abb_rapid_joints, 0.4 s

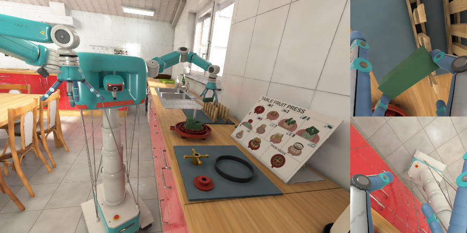R joints 101 74 -83 122 110 -84 -95, 373 -240 247, 1 1 -100, -95 31 -1, 62, tips 0 -38 123, 95 0 110, 0 38 123, -95 0 110. L joints 56 119 -78 98 -69 72 80, 269 650 166, -5 2 -100, -1 100 2, 82, tips 0 48 123, 81 0 120, 0 -47 123, -76 0 122. Torso joints 532. Base. Camera 1059 -322 416, -73 60 -32, 62 78 8
T_ROB_R: MoveAbsJ [101.4,73.7,-83.4,121.8,110.1,-83.6,-94.6], vmax, fine, tool0;
T_ROB_R: g_MoveTo 62.0;
T_ROB_R: Set_thumb [0.0,-37.6,123.0];
T_ROB_R: Set_index [94.9,0.0,109.7];
T_ROB_R: Set_middle [0.0,37.8,122.9];
T_ROB_R: Set_ring [-94.6,0.0,110.1];
T_ROB_L: MoveAbsJ [55.8,118.6,-77.9,97.6,-69.2,72.3,80.4], vmax, fine, tool0;
T_ROB_L: g_MoveTo 82.2;
T_ROB_L: Set_thumb [0.0,48.3,123.1];
T_ROB_L: Set_index [81.0,0.0,120.0];
T_ROB_L: Set_middle [0.0,-47.3,123.0];
T_ROB_L: Set_ring [-76.2,0.0,121.6];
Set_torso [532.1];
Set_base [0.0,0.0,0.0];

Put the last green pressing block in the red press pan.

T_ROB_R: g_MoveTo 62.4;
T_ROB_R: Set_thumb [0.0,-36.9,123.0];
T_ROB_R: Set_index [95.9,0.0,109.0];
T_ROB_R: Set_middle [0.0,38.2,122.9];
T_ROB_R: Set_ring [-97.1,0.0,107.6];
T_ROB_L: MoveAbsJ [58.7,109.0,-69.8,108.4,-77.3,76.5,57.5], vmax, fine, tool0;
T_ROB_L: g_MoveTo 67.4;
T_ROB_L: Set_thumb [0.0,28.3,119.7];
T_ROB_L: Set_index [85.5,0.0,117.0];
T_ROB_L: Set_middle [0.0,-19.2,117.0];
T_ROB_L: Set_ring [-76.0,0.0,121.7];
